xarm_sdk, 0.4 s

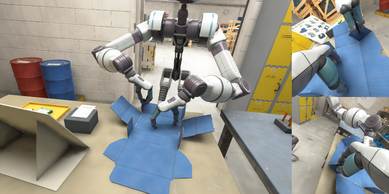R 612 -116 75, -4 1 -100, -1 100 1, 0, tips 22 50 153, 31 66 154, 6 67 154. L 717 33 22, 1 -1 -100, -44 90 -1, 87, tips 19 -1 152, 30 -108 154, 5 -108 154. Base. Camera 1394 99 498, -87 -23 -44, -28 96 6
right.set_servo_cartesian([612.2, -116.5, 75.0, 179.2, -2.4, -179.5])
right.set_gripper_position(0)
right.move_thumb(22.3, 49.5, 152.6)
right.move_index(31.5, 66.3, 154.3)
right.move_middle(6.5, 67.3, 154.2)
left.set_servo_cartesian([716.6, 32.6, 21.9, -179.3, 0.5, -153.6])
left.set_gripper_position(621)
left.move_thumb(19.3, -1.0, 152.4)
left.move_index(29.7, -108.1, 154.4)
left.move_middle(5.3, -108.4, 153.9)
base.move(0.0, 0.0, 0.0)

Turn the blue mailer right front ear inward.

right.set_servo_cartesian([644.1, -116.6, 73.6, 179.1, -20.4, -179.2])
right.move_thumb(25.5, 79.2, 139.6)
right.move_index(29.0, 47.3, 145.8)
right.move_middle(6.8, 57.1, 149.1)
left.set_servo_cartesian([715.1, 31.4, 8.9, -179.5, 0.1, -153.8])
left.set_gripper_position(601)
left.move_thumb(21.0, -5.9, 153.2)
left.move_index(30.0, -109.0, 154.6)
left.move_middle(5.4, -110.3, 153.9)
base.move(0.0, 0.1, 0.0)
